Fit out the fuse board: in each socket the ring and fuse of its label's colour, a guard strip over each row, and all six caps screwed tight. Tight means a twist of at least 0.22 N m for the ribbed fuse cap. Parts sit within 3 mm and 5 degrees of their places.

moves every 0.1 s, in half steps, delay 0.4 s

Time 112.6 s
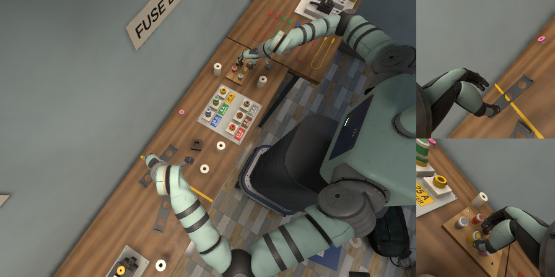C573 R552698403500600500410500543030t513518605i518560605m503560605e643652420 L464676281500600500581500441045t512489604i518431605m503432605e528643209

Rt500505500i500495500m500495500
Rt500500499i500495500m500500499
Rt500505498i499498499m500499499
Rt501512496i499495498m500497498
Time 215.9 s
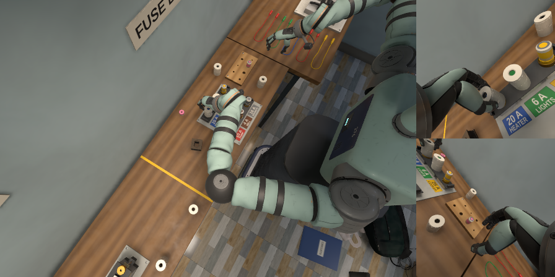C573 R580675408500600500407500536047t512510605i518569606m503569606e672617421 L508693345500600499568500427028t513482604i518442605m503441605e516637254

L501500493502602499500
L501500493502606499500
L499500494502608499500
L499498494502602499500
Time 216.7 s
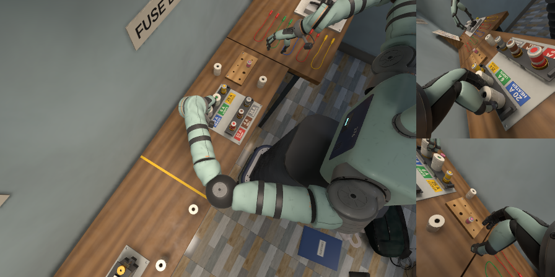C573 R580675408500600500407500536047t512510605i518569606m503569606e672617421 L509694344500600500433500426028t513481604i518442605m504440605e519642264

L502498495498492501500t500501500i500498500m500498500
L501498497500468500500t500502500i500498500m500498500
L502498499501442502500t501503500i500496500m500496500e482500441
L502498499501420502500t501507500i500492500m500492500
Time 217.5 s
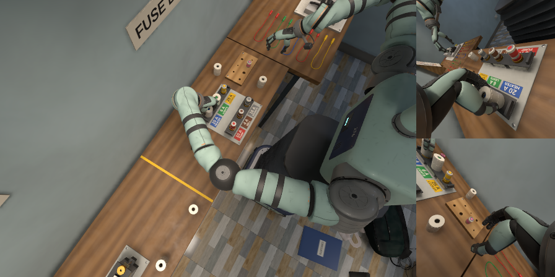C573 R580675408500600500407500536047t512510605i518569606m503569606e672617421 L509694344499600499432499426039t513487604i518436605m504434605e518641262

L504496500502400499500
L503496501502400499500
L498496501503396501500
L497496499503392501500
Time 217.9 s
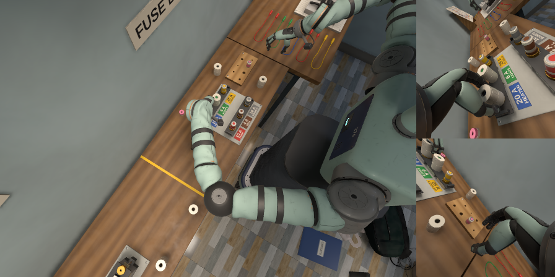C573 R580675408500600500407500536047t512510605i518569606m503569606e672617421 L508694344499600498496498400046t513490604i518432605m504431605e515633250

L497496499501390502500
L497496499499394503500t500494500i500505500m500505500e515498583
L499496498498404501500
L501496497498424501500i500505500m500505500
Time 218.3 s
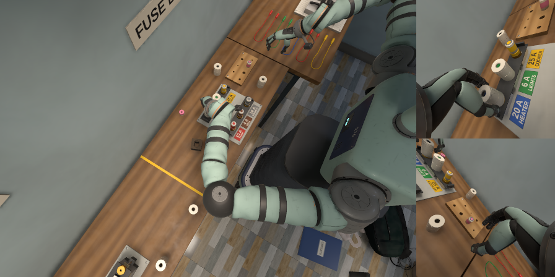C573 R580675408500600500407500536047t512510605i518569606m503569606e672617421 L509694344501600500567499426046t513490604i518432605m504431605e516633256

L501496497498456501500t500496500i500505500m500505500
L501496497498484501500t500496500i500505500m500505500
L500498496498502501500i500505500m500505500
L501498497500522500500t500501500i500499500m500505500
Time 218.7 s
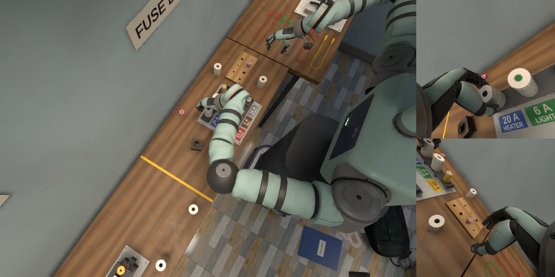C573 R580675409500600500407500536047t512510605i518569606m503569606e672617421 L508694345501600501600500492037t513485604i518436605m504435605e519633271

L503498496500550500500t500496500i500502500m500501500
L503498496500574500500t500486497i500509498m500503498
L503498496502594499500t501482496i500512497m500504498e484504427
L503498496502604499500t501481495i499514497m500506498
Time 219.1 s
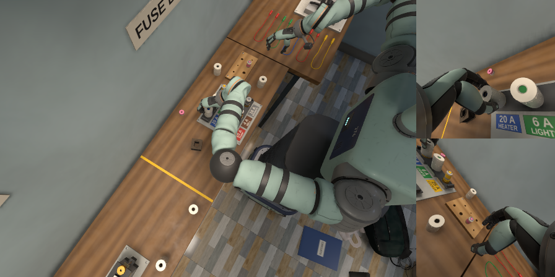C573 R580675408500600500407500536047t512510605i518569606m503569606e672617421 L508694345500600500600500501031t513484605i518439605m504440605e519633271

L503498496500608500500t501480494i499515496m500507498
L503498496499608498500t501478493i499516495m501508497
L503498496499602498500
L500498496502596499500i499517495
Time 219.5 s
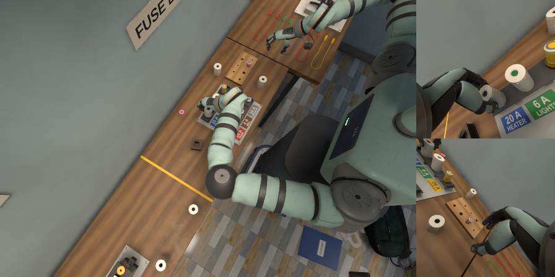C573 R580675408500600500407500536047t512510605i518569606m503569606e672617421 L508694344500600500577500436029t513481604i518439605m503440605e516634256

L500496496502596499500
L500496496499598498500
L501496497501602497500
L503496496501606497500
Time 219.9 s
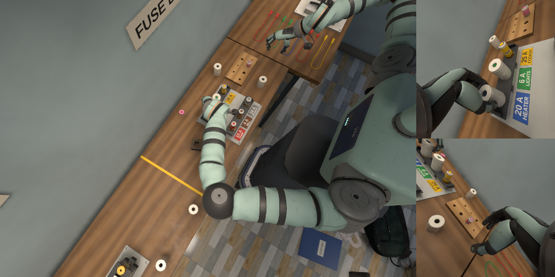C573 R580675408500600500407500536047t512510605i518569606m503569606e672617421 L508694344499600498518499402028t512480604i518439605m503440605e515632250

L503496496502600499500
L503496496500588500500t501483495i500514496m500507498
L503496496500560500500t501493499i500505499m500503499
L503496496500530500500t501500500i500499500m500499500
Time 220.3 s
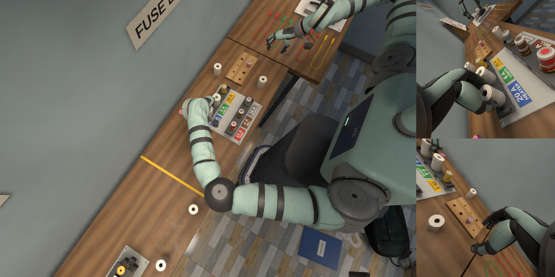C573 R580675409500600500407500536047t512510605i518569606m503569606e672617421 L508694344500600499445499416028t513480604i518439605m503440605e518640261

L502496495498506501500t500501500i499498500
L502496495498488501500t500501500i500498500m500498500e500508491
L502496495501462502500t500501500i500498500m500497500
L503496496501438502500t500505500i500495500m500495500
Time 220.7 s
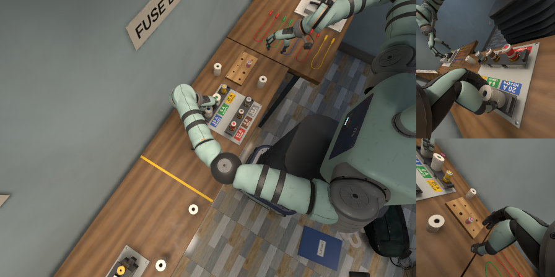C573 R580675409500600500407500536047t512510605i518569606m503569606e672617421 L508694344501600500409501458029t513482604i518439605m503440605e522640275

L501498497500414500500t500508500i500493500m501493500
L501498497500398500500t500506500i500495500m501495500
L501498497500392500500i500498500
L502498499503392501500
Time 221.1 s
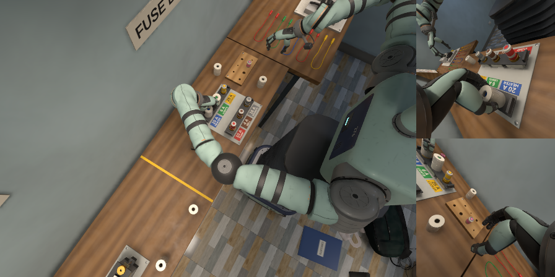C573 R580675408500600500407500536047t512510605i518569606m503569606e672617421 L508694344499600500422499437036t513484604i518436605m503436605e519642266

L504496500503396501500
L506496499502400499500
L502496499502398499500
L498496501503392501500
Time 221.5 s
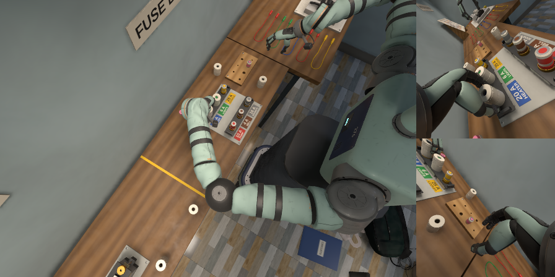C573 R580675408500600500407500536047t512510605i518569606m503569606e672617421 L508694344499600498491498400046t512490604i518431605m504431605e516637251

L498496501501390502500
L500496500501390502500t500498500i500501500m500501500
L499496498501396502500t500494500i500505500m500505500
L499496498499408503500
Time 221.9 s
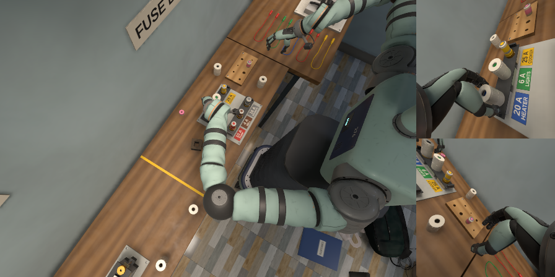C573 R580675408500600500407500536047t512510605i518569606m503569606e672617421 L509694344501600499556499417046t512490604i518431605m504431605e516635253

L501498497498434501500t500495500i500505500m500505500e517490561
L501498497498464501500t500496500i500505500m500505500
L500496496498486501500t500496500i500505500m500504500
Lt500501500i500505500m500504500
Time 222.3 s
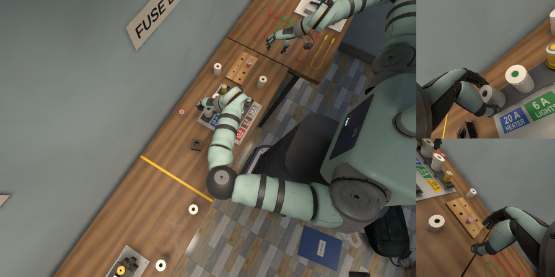C573 R580675409500600500407500536047t512510605i518569606m503569606e672617421 L508694345500600501599500490039t512486604i518435605m504435605e519636268

Li500499500m500504500
Li500499500m500505500
Lt500497500i500502500m499500500
L502496499500504500500t501490499i500507499m500502499
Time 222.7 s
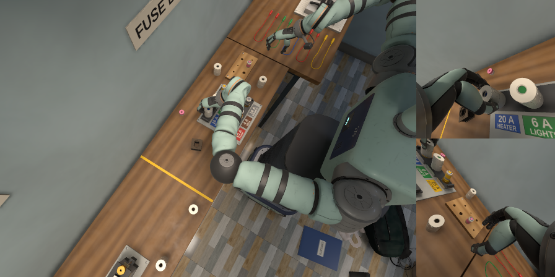C573 R580675409500600500407500536047t512510605i518569606m503569606e672617421 L508694344500600500600500506032t512483605i518439605m504439605e520635273

L502496499500510500500t501487498i500509499
L503498496500532500500t501487497i499509498m500504498
L503498496500558500500t501485496i499510497m500505498
L501498497502580499500t501484496i499512497m500506498
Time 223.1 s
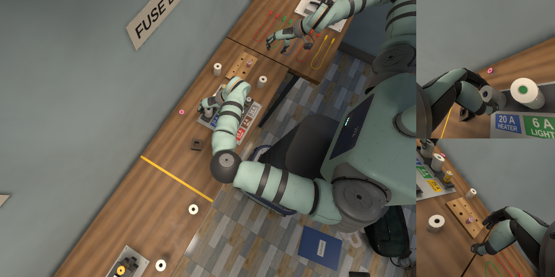C573 R580675408500600500407500536047t512510605i518569606m503569606e672617421 L508694345500600500600500504030t513483605i518440605m503441605e520635273

L501498497501598497500t501482495i500514496m501507498
L503498496500606500500t501479494i500515496
L503498496500610500500t501478494i499516496m501508498
L504498495501608497500
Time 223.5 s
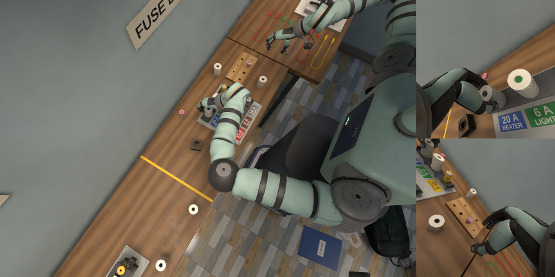C573 R580675408500600499407500536047t512510605i518569606m503569606e672617421 L508694345500600500590500456029t513482604i517440605m503441605e517637263

L502498495501602497500i499516495
L500498496502600499500i500517495
L500498496502600499500
L500498496501604497500
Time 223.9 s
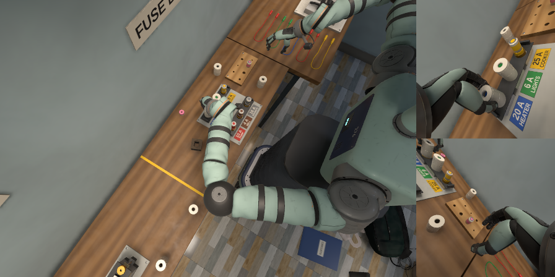C573 R580675409500600500407500536047t512510605i518569606m503569606e672617421 L508694344500600499530499404028t513481604i517439605m504441605e516635250

L500498496501608497500
L502498495501606497500
L502496495500596500500
L503496496500574500500t501488497i499509498m500505498
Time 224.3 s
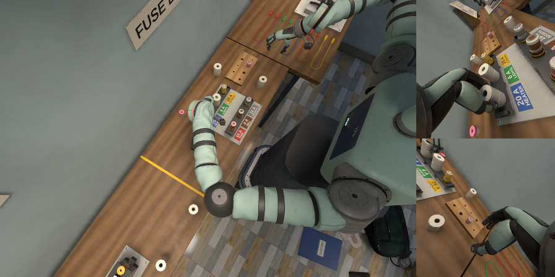C573 R580675409500600500407500536047t512510605i518569606m503569606e672617421 L508694344499600499464499407028t513481604i519440605m504441605e517639254

L502496495500544500500t500499500i500501500m500501500
L502496495t500501500i500499500m500499500
L502496495498496501500t500501500i500498500m500498500
L503496496498476501500t500502500i500498500m500498500
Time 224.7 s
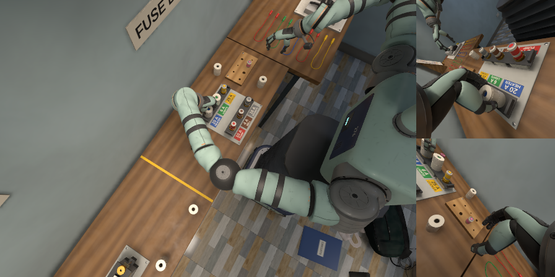C573 R580675409500600500407500536047t512510605i518569606m503569606e672617421 L508695344501600500410501456029t513481604i519440605m503441605e521641273

L501498497500450500500t501502500i500497500m500498500e480500445
L501498497500426500500t501507500i500493500m501492500
L501498497500406500500i499495500m500493500
L501496497501394502500t500505500m500495500
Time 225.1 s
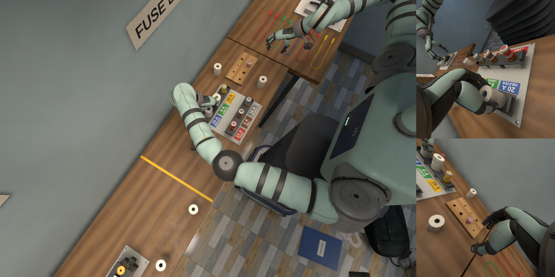C573 R580675408500600500407500536047t512510605i518569606m503569606e672617421 L508694344500600499415500448034t512484604i519437605m503438605e521641273

L501496497503394501500i499499500
L504494498503396501500
L506496499502402499500e495468487
L505498502502406499500e503508501
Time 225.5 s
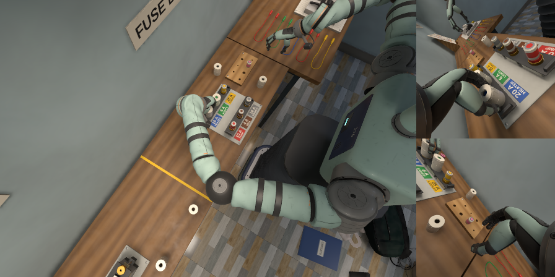C573 R580675408500600500407500536047t512510605i518569606m503569606e672617421 L508695344499600498471498404045t513490604i518432605m503431606e516639255

L501498502503400501500
L498496501503392501500
L497496499501388502500
L499494498499390503500t500497500i500503500m500503500
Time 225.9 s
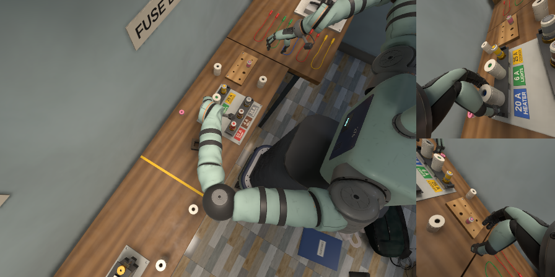C573 R580675408500600500407500536047t512510605i518569606m503569606e672617421 L509695344500600498543498410046t513490604i518432606m503431606e515633250

L500496500499402503500t500494500i500505500m500505500
L500496500499416503500m500505500e517492575
L501496497498444501500t500495500i500505500m500506500
L502496495498472501500t500496500i500506500m500506500
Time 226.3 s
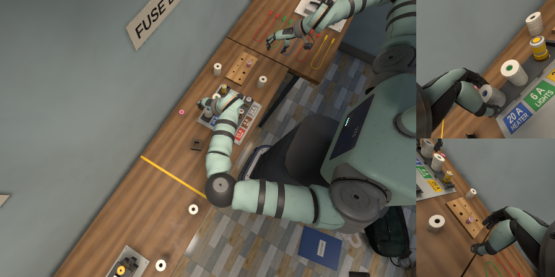C573 R580675408500600500407500536047t512510605i518569606m503569606e672617421 L508694344500600500595500470044t513489604i518433606m503432606e517636262

L502498495500494500500t500496500i500506500m500506500
L501498497500512500500t500501500i500506500m500506500
L501498497500540500500t500499500i500502500m500501500
L503498496499566498500t500489498i499507498m500503499
